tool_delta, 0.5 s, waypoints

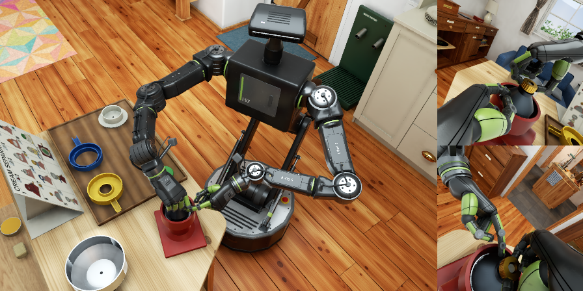R -101 1024 617, 0 100 0, 77 0 -63, 17, tips 16 24 106, 17 68 107, 7 44 72, -10 41 63, -21 39 57. L -44 1059 668, -88 42 21, 25 3 97, 0, tips 32 -78 95, 29 -110 121, 6 -40 64, -10 -37 59, -22 -38 54. Base. Camera 1965, 3 76 65, 100 -3 0

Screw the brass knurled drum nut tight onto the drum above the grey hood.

R500498501500501599485t502508498i501492497m500500494r500500496l500501496 L496506508495499499500t501500500i496513504m500500500r500500500l500501500 B500500500
